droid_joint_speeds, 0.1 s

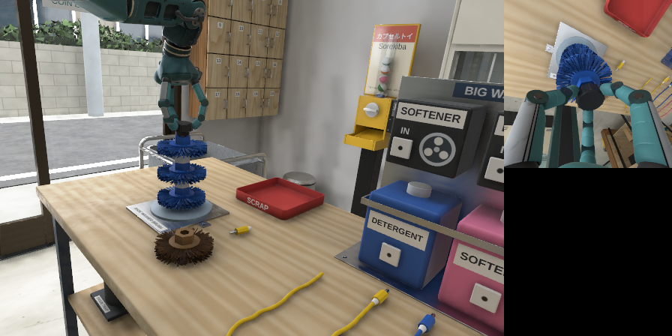R joints -17 48 45 25 -84 112, 596 177 217, -3 -23 -97, -9 -97 24, 39, tips 0 -25 151, 26 15 152, -24 14 152. Torso joints 842. Base. Camera 181 -497 366, 66 69 -30, 73 -68 7

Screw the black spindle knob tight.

[-0.05, -0.17, 0.35, -0.67, 0.53, 2.06, 0.84, 0.000, 0.000, 0.000, 0.000, 0.000, 0.000, 0.000, 0.010, 0.000, 0.000, 0.000, 0.000, 0.00]
